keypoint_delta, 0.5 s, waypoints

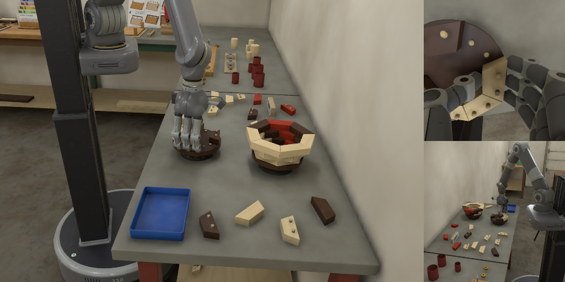R -49 534 937, -2 100 -4, -27 -4 -96, 31, tips 0 -29 176, 30 25 179, 0 25 178, -30 25 179. Base. Camera 610, 1 49 87, 100 -3 0

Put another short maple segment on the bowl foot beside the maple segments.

R522471512508500525495499477t500488500i500514500m500513500r500514500 B500500500
